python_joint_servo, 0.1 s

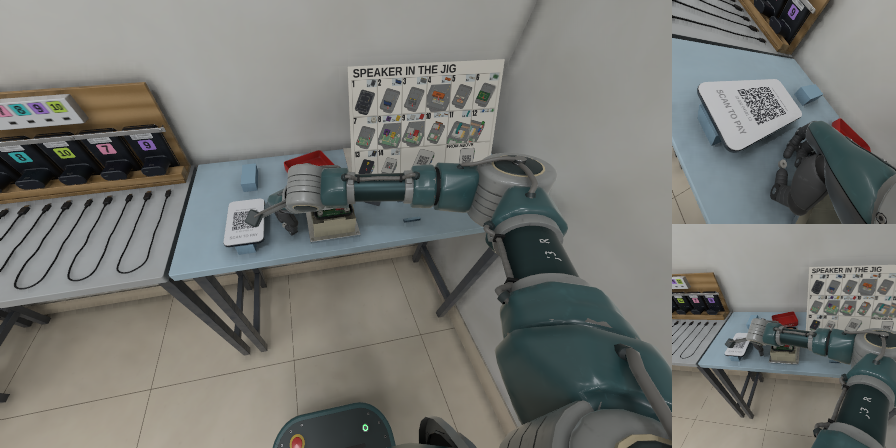R joints 82 31 -94 104 50 -60 57, 555 38 -3, 1 0 -100, 89 46 1, 9, tips 18 30 105, 18 63 108, 7 44 65, -10 43 57, -22 41 52. Torso joints 576. Base. Camera 130 -16 493, 63 -11 -77, -18 -98 0
arm.servo_j([1.426, 0.536, -1.646, 1.815, 0.872, -1.045, 0.986])
arm.gripper.move(0.009)
arm.move_thumb(0.018, 0.030, 0.105)
arm.move_index(0.018, 0.063, 0.108)
arm.move_middle(0.007, 0.044, 0.065)
arm.move_ring(-0.010, 0.043, 0.057)
arm.move_little(-0.022, 0.041, 0.052)
torso.move(0.576)
base.move(0.000, 0.000, 0.000)

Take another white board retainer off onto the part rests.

arm.gripper.move(0.008)
arm.move_thumb(0.018, 0.031, 0.106)
arm.move_index(0.017, 0.063, 0.108)
arm.move_middle(0.007, 0.044, 0.071)
arm.move_ring(-0.010, 0.040, 0.062)
arm.move_little(-0.021, 0.039, 0.058)
